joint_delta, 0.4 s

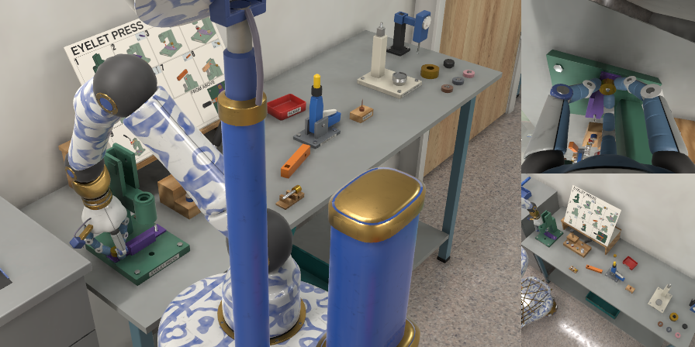R joints -34 31 -29 120 7 31 17, 461 20 40, 5 -18 -98, 97 -24 9, 20, tips 0 -20 147, 17 8 147, -12 9 147. Torso joints 502. Base. Camera -576 682 1033, 56 -61 -56, -75 -67 -2

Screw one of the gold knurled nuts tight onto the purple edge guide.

R445520433499579506666496t500526486i466483475m529480476 B500500500
